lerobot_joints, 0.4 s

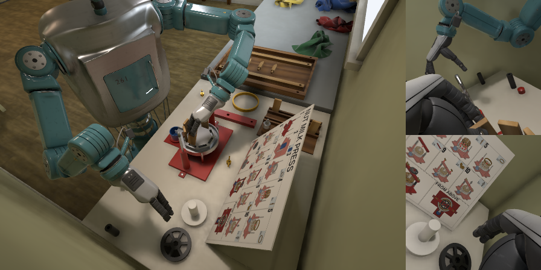R joints 53 23 -19 105 29 -99 16, 587 -218 934, 0 0 -100, 98 17 0, 96, tips 15 -12 123, 21 105 125, 4 106 125. L joints 93 39 -89 98 119 -45 -23, 473 26 935, -25 -30 -92, -31 93 -21, 3, tips 16 -36 124, 21 -54 126, 4 -55 126. Torso joints 242. Base. Camera 862 -243 1482, -49 39 -78, 68 73 -6
{"right_j1.pos": 52.7, "right_j2.pos": 22.8, "right_j3.pos": -18.7, "right_j4.pos": 104.7, "right_j5.pos": 29.3, "right_j6.pos": -99.1, "right_j7.pos": 16.1, "right_grip.pos": 100, "right_thumb_x.pos": 15.0, "right_thumb_y.pos": -12.3, "right_thumb_z.pos": 122.8, "right_index_x.pos": 21.3, "right_index_y.pos": 104.5, "right_index_z.pos": 124.7, "right_middle_x.pos": 4.1, "right_middle_y.pos": 106.1, "right_middle_z.pos": 125.4, "left_j1.pos": 92.7, "left_j2.pos": 39.0, "left_j3.pos": -88.9, "left_j4.pos": 98.1, "left_j5.pos": 119.1, "left_j6.pos": -44.9, "left_j7.pos": -23.3, "left_grip.pos": 3, "left_thumb_x.pos": 15.9, "left_thumb_y.pos": -36.3, "left_thumb_z.pos": 124.2, "left_index_x.pos": 21.4, "left_index_y.pos": -54.5, "left_index_z.pos": 125.5, "left_middle_x.pos": 4.0, "left_middle_y.pos": -54.5, "left_middle_z.pos": 125.6, "t1.pos": 241.6, "forward.pos": 0.0, "left.pos": 0.0, "turn_left.pos": 0.0}

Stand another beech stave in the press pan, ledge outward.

{"right_j1.pos": 52.7, "right_j2.pos": 22.8, "right_j3.pos": -18.7, "right_j4.pos": 104.7, "right_j5.pos": 29.3, "right_j6.pos": -99.0, "right_j7.pos": 16.0, "right_grip.pos": 100, "right_thumb_x.pos": 15.0, "right_thumb_y.pos": -12.4, "right_thumb_z.pos": 122.7, "right_index_x.pos": 21.3, "right_index_y.pos": 105.8, "right_index_z.pos": 124.1, "right_middle_x.pos": 4.3, "right_middle_y.pos": 106.3, "right_middle_z.pos": 125.5, "left_j1.pos": 91.4, "left_j2.pos": 37.9, "left_j3.pos": -88.1, "left_j4.pos": 95.9, "left_j5.pos": 120.1, "left_j6.pos": -46.4, "left_j7.pos": -26.3, "left_grip.pos": 0, "left_thumb_x.pos": 17.0, "left_thumb_y.pos": -48.8, "left_thumb_z.pos": 120.2, "left_index_x.pos": 20.6, "left_index_y.pos": -45.6, "left_index_z.pos": 122.1, "left_middle_x.pos": 4.3, "left_middle_y.pos": -49.7, "left_middle_z.pos": 123.5, "t1.pos": 241.6, "forward.pos": -0.1, "left.pos": 0.0, "turn_left.pos": 0.0}
